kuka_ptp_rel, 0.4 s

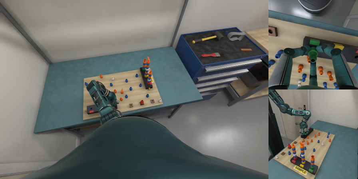R joints -29 28 60 -33 -112 -57, 460 150 62, 0 0 -100, 17 99 0, 21, tips 0 -19 152, 16 9 151, -17 10 151. Torso joints 840. Base. Camera 98 -3 869, 51 -3 -86, -5 -100 0

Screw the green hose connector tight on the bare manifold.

PTP_REL {A1 -0.78, A2 -1.36, A3 2.21, A4 -2.47, A5 2.98, A6 -6.49}
GRIP(26.8)
SET_thumb({thumb_x 0.0, thumb_y -17.1, thumb_z 7.0})
SET_index({index_x 17.6, index_y 10.9, index_z 10.0})
SET_middle({middle_x -18.0, middle_y 11.4, middle_z 10.0})
